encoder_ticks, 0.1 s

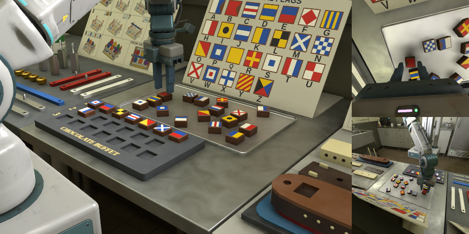R joints -5 59 37 75 -38 58 -130, 623 272 43, 0 0 -100, -1 -100 0, 38. Torso joints 528. Camera -62 -542 423, 61 68 -41, 74 -67 -2
1993,2722,2474,2904,1613,2707,564,38,528

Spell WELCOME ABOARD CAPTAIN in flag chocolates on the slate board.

1989,2735,2468,2904,1606,2694,564,38,528
